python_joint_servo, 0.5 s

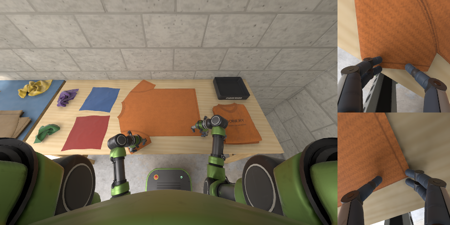R joints 13 -8 111 40 -94 105, 425 -226 24, 0 0 -100, -37 -93 0, 50, tips 0 -34 146, 12 33 147, -12 33 147. L joints 14 -27 126 38 -85 110, 321 210 24, 0 0 -100, 54 -84 0, 49, tips 0 34 145, 12 -33 146, -12 -33 146. Torso joints 640. Base. Head 0 58. Camera 100 0 832, 53 0 -85, 0 -100 0
right.servo_j([0.221, -0.143, 1.945, 0.692, -1.647, 1.838])
right.gripper.move(0.050)
right.move_thumb(0.000, -0.034, 0.146)
right.move_index(0.012, 0.033, 0.147)
right.move_middle(-0.012, 0.033, 0.147)
left.servo_j([0.239, -0.472, 2.201, 0.657, -1.484, 1.924])
left.gripper.move(0.049)
left.move_thumb(0.000, 0.034, 0.145)
left.move_index(0.012, -0.033, 0.146)
left.move_middle(-0.012, -0.033, 0.146)
torso.move(0.640)
base.move(0.000, 0.000, 0.000)
head.move(0.000, 1.011)

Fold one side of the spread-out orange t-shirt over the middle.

right.servo_j([0.217, -0.141, 1.925, 0.691, -1.630, 1.828])
right.move_thumb(0.000, -0.035, 0.146)
right.move_index(0.012, 0.032, 0.147)
right.move_middle(-0.012, 0.032, 0.147)
left.servo_j([0.237, -0.470, 2.181, 0.658, -1.467, 1.913])
left.gripper.move(0.050)
